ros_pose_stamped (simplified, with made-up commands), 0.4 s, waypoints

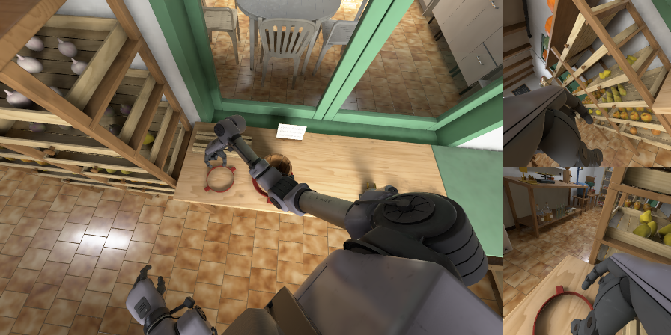R 543 -124 146, -32 22 -92, 68 73 -6, 29, tips 15 16 124, 23 77 125, 5 43 74, -11 40 66, -27 38 60. L 330 290 213, 47 7 -88, -87 -12 -47, 24, tips 15 -19 124, 23 -74 126, 5 -44 74, -11 -40 66, -27 -37 59. Base. Head -41 68. Camera 203 -38 877, 28 -25 -93, -66 -75 0
right_pose: {position: {x: 0.5431, y: -0.1239, z: 0.1460}, orientation: {x: -0.362, y: -0.911, z: -0.042, w: 0.192}}
right_gripper: {position: 0.0291}
right_thumb: {thumb_x: 0.0147, thumb_y: 0.0160, thumb_z: 0.1243}
right_index: {index_x: 0.0232, index_y: 0.0768, index_z: 0.1254}
right_middle: {middle_x: 0.0050, middle_y: 0.0432, middle_z: 0.0740}
right_ring: {ring_x: -0.0113, ring_y: 0.0399, ring_z: 0.0660}
right_little: {little_x: -0.0271, little_y: 0.0380, little_z: 0.0597}
left_pose: {position: {x: 0.3302, y: 0.2895, z: 0.2133}, orientation: {x: -0.733, y: 0.636, z: -0.159, w: 0.183}}
left_gripper: {position: 0.0242}
left_thumb: {thumb_x: 0.0152, thumb_y: -0.0195, thumb_z: 0.1244}
left_index: {index_x: 0.0229, index_y: -0.0735, index_z: 0.1255}
left_middle: {middle_x: 0.0050, middle_y: -0.0439, middle_z: 0.0738}
left_ring: {ring_x: -0.0113, ring_y: -0.0401, ring_z: 0.0658}
left_little: {little_x: -0.0270, little_y: -0.0375, little_z: 0.0592}
base: {forward: 0.0000, left: 0.0000, turn_left: 0.000}
head: {pan: -0.724, tilt: 1.187}

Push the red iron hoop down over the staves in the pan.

right_pose: {position: {x: 0.5303, y: -0.1807, z: 0.0727}, orientation: {x: -0.200, y: -0.980, z: -0.009, w: 0.022}}
right_gripper: {position: 0.0290}
right_thumb: {thumb_x: 0.0148, thumb_y: 0.0157, thumb_z: 0.1243}
right_index: {index_x: 0.0229, index_y: 0.0765, index_z: 0.1254}
right_middle: {middle_x: 0.0050, middle_y: 0.0432, middle_z: 0.0741}
right_ring: {ring_x: -0.0115, ring_y: 0.0399, ring_z: 0.0653}
right_little: {little_x: -0.0274, little_y: 0.0379, little_z: 0.0597}
left_pose: {position: {x: 0.3298, y: 0.2896, z: 0.2132}, orientation: {x: -0.733, y: 0.636, z: -0.158, w: 0.183}}
left_gripper: {position: 0.0243}
left_thumb: {thumb_x: 0.0151, thumb_y: -0.0194, thumb_z: 0.1244}
left_index: {index_x: 0.0229, index_y: -0.0742, index_z: 0.1258}
left_middle: {middle_x: 0.0050, middle_y: -0.0439, middle_z: 0.0739}
left_ring: {ring_x: -0.0115, ring_y: -0.0398, ring_z: 0.0657}
left_little: {little_x: -0.0274, little_y: -0.0380, little_z: 0.0585}
base: {forward: 0.0000, left: 0.0001, turn_left: 0.000}
